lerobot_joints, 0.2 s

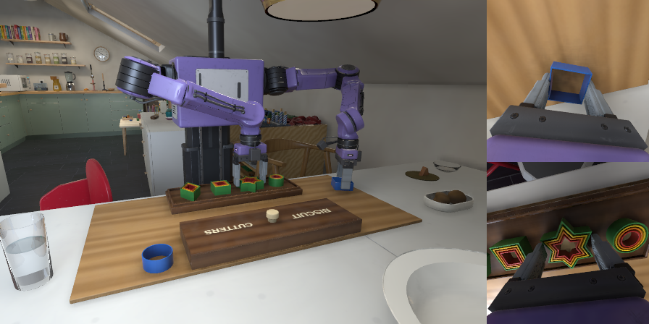R joints 93 16 70 113 61 85 -107, 347 18 56, 0 0 -100, 1 100 0, 81. L joints 108 72 48 115 63 77 -97, 425 333 36, 0 0 -100, -89 46 0, 60. Torso joints 704. Base. Camera 1150 -332 366, -89 36 -27, 37 93 1
{"right_j1.pos": 92.9, "right_j2.pos": 16.2, "right_j3.pos": 70.1, "right_j4.pos": 112.8, "right_j5.pos": 60.8, "right_j6.pos": 84.6, "right_j7.pos": -106.7, "right_grip.pos": 87, "left_j1.pos": 108.5, "left_j2.pos": 72.3, "left_j3.pos": 48.0, "left_j4.pos": 115.3, "left_j5.pos": 62.6, "left_j6.pos": 77.4, "left_j7.pos": -97.1, "left_grip.pos": 63, "t1.pos": 704.2, "forward.pos": 0.0, "left.pos": 0.0, "turn_left.pos": 0.0}

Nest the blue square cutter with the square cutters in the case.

{"right_j1.pos": 97.2, "right_j2.pos": 20.2, "right_j3.pos": 72.1, "right_j4.pos": 115.0, "right_j5.pos": 64.0, "right_j6.pos": 87.2, "right_j7.pos": -109.3, "right_grip.pos": 87, "left_j1.pos": 114.5, "left_j2.pos": 73.4, "left_j3.pos": 49.0, "left_j4.pos": 119.1, "left_j5.pos": 63.0, "left_j6.pos": 84.8, "left_j7.pos": -101.3, "left_grip.pos": 61, "t1.pos": 704.2, "forward.pos": 0.0, "left.pos": 0.0, "turn_left.pos": 0.0}
